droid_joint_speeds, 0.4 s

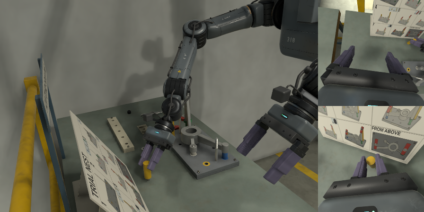R joints 82 15 -121 66 -12 -15 -69, 714 -17 64, 65 38 -66, 50 -87 0, 28. L joints 108 68 -115 117 -46 -23 -56, 571 317 242, 66 -9 -74, -13 -99 0, 92. Torso joints 491. Camera 919 677 587, -32 -86 -40, -92 38 -6

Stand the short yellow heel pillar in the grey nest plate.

[0.00, 0.00, 0.00, -0.01, 0.00, 0.01, 0.00, 1.00, 0.00, 0.00, 0.00, 0.00, 0.00, 0.00, 0.00, 0.02, 0.000]
